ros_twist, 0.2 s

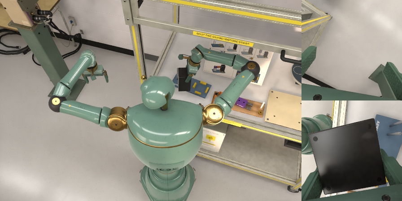R 405 -150 231, 1 28 -96, 100 -2 0, 78. L 351 397 290, 0 0 -100, 0 100 0, 110. Base. Camera -606 -2 1539, 54 5 -84, -1 -100 -7

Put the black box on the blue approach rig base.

right_twist: {linear: {x: 0.000, y: 0.000, z: 0.000}, angular: {x: 0.00, y: 0.00, z: 0.00}}
right_gripper: {position: 0.067}
left_twist: {linear: {x: 0.000, y: 0.000, z: 0.000}, angular: {x: 0.00, y: 0.00, z: 0.00}}
left_gripper: {position: 0.110}
cmd_vel: {linear: {x: 0.109, y: 0.152}, angular: {z: -0.60}}
